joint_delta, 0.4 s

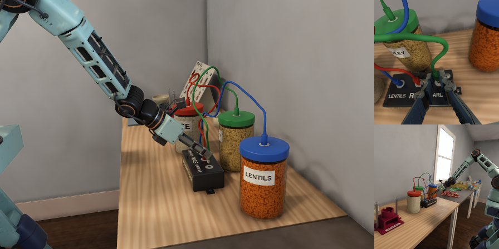R joints 38 48 38 117 11 -23 -44, 660 -12 116, 74 12 -67, 18 -98 1, 14. Torso joints 383. Base. Camera 456 -828 487, 18 93 -32, 98 -20 -4

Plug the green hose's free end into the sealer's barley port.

R498509498497497496500486 B500500500
